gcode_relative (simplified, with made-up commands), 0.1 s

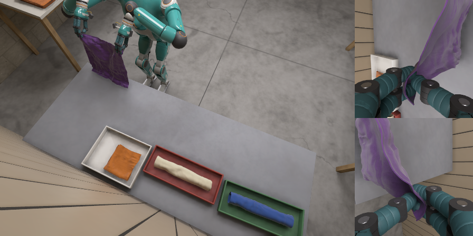R 518 -160 284, 70 9 -71, 71 -1 70, 0, tips 0 -6 146, 12 4 147, -12 4 148. L 523 127 285, 68 -9 -72, -73 1 -69, 0, tips 0 5 146, 12 -5 148, -12 -4 147. Base. Camera 1119 760 1116, -38 -16 -91, -43 90 2

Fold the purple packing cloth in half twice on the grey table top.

T1 G91 G1 X0.0 Y0.3 Z-0.3
M100 (base) -12.7 0.0 0.0
